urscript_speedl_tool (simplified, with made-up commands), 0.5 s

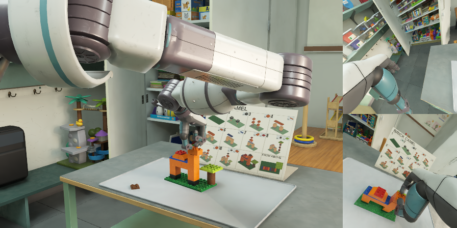R 80 371 1286, 2 100 2, 74 -3 68, 7, tips 24 39 133, 26 77 135, 9 56 79. L -436 56 1383, 0 100 0, 14 0 -99, 119, tips 22 14 152, 30 -130 154, 6 -130 154. Camera 522, 0 18 98, 100 1 0

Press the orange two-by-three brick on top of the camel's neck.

right: speedl(in_tool([0.000, 0.000, 0.026, -0.01, 0.00, 0.01]), a=5)
right: rq_move(255)
right: set_thumb([0.000, 0.000, 0.000])
right: set_index([0.000, 0.000, 0.000])
right: set_middle([0.000, 0.000, 0.000])
left: speedl(in_tool([0.000, 0.000, 0.000, 0.00, 0.00, 0.00]), a=5)
left: rq_move(0)
left: set_thumb([0.000, 0.000, 0.000])
left: set_index([0.000, 0.000, 0.000])
left: set_middle([0.000, 0.000, 0.000])
